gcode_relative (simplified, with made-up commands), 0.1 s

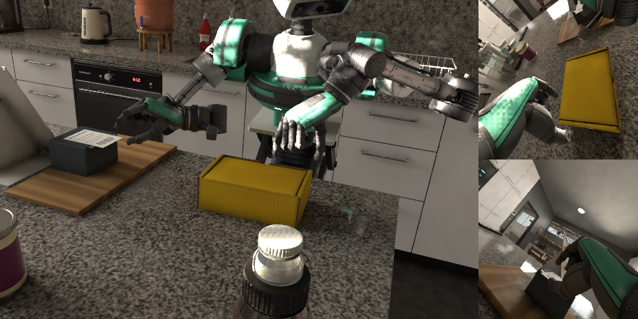R 552 -276 119, 48 -68 -56, 32 -45 83, 16, tips 16 25 124, 15 69 125, 7 43 74, -10 40 66, -21 40 59. L 551 132 142, 0 1 -100, -55 84 0, 48, tips 15 -4 124, 15 -89 125, 6 -44 74, -10 -40 66, -22 -39 60. Base. Camera 1342 289 474, -86 -31 -40, -36 93 5

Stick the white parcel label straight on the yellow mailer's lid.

T1 G91 G1 X-0.3 Y-4.5 Z-6.5 A-0.9 B-0.8 C0.1 S16.9
T2 G91 G1 X0.0 Y0.0 Z0.0 A0.0 B0.0 C0.0 S48.0
